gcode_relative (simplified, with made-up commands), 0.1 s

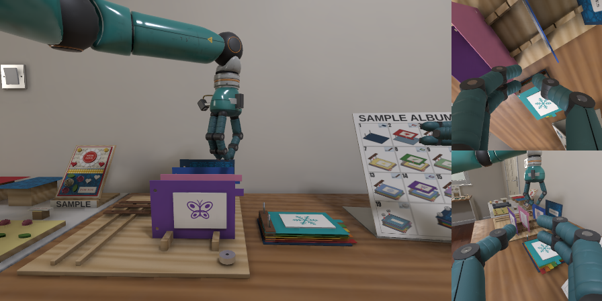R 636 -15 213, -21 98 0, 98 21 0, 26, tips 0 -22 146, 12 21 146, -12 21 146. L 595 351 167, 0 0 -100, 100 -3 0, 13, tips 0 16 145, 12 -14 147, -12 -15 147. Base. Head 36 4. Camera 173 53 213, 81 58 -8, 58 -81 0

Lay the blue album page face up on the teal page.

T1 G91 G1 X-1.1 Y6.6 Z0.1 A0.0 B0.0 C0.0 S26.0
T2 G91 G1 X-1.2 Y13.8 Z0.1 A0.0 B0.0 C4.0 S12.8
